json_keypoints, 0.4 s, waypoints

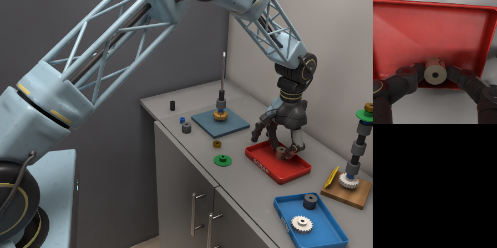R 749 373 835, 1 1 -100, -31 95 0, 25, tips 0 -25 176, 30 94 176, 0 24 178, -30 95 176. Camera 276 -498 1514, 17 83 -53, 98 -20 1
{"arm": {"points": [747.7, 372.4, 954.8, 756.0, 351.7, 834.7, 742.1, 394.5, 834.8], "thumb": [0.0, -24.7, 175.6], "index": [30.3, 94.2, 175.9], "middle": [0.0, 23.6, 177.8], "ring": [-30.3, 94.7, 176.3]}}

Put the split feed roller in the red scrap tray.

{"arm": {"points": [747.8, 372.6, 953.5, 756.6, 350.6, 833.5, 741.8, 396.1, 833.6], "thumb": [0.0, -25.7, 175.6], "index": [30.3, 94.3, 175.9], "middle": [0.0, 24.6, 177.8], "ring": [-30.3, 94.4, 176.4]}}
